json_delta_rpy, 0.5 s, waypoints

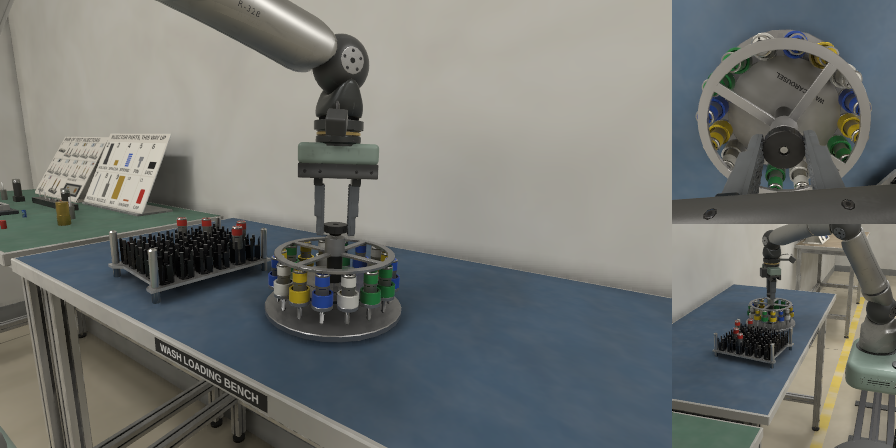R 490 -18 131, 0 0 -100, -59 81 0, 34. Camera 63 -293 243, 82 53 -21, 55 -84 3

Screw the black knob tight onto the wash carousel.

{"arm": {"position": {"x": 0.0, "y": 0.0, "z": 0.1}, "rotation": {"roll": -0.1, "pitch": 0.4, "yaw": -21.7}, "grip": 0.41}}
